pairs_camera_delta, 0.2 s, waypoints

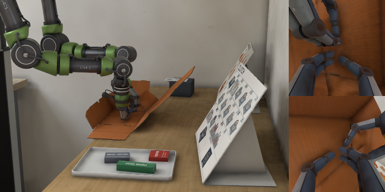R -68 69 1727, 13 52 84, 19 -85 49, 10, tips 0 -13 145, 12 14 147, -12 14 147. L -58 58 1784, 34 93 -10, -82 35 45, 11, tips 0 12 143, 12 -16 146, -12 -16 146. Base. Camera 1367, -1 -97 -23

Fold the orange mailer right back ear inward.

R: position x=-4 y=-16 z=-10 rotation rx=-0.3 ry=-0.1 rz=+0.9 grip=+65 thumb thumb_x=+0 thumb_y=-51 thumb_z=+0 index index_x=+0 index_y=+20 index_z=+0 middle middle_x=+0 middle_y=+20 middle_z=+0 | L: position x=+2 y=+6 z=+1 rotation rx=-0.2 ry=-0.1 rz=+0.0 grip=+13 thumb thumb_x=+0 thumb_y=+13 thumb_z=+5 index index_x=+0 index_y=+0 index_z=+0 middle middle_x=+0 middle_y=+0 middle_z=+0 | base forward=+0 left=+0 turn_left=+0.0
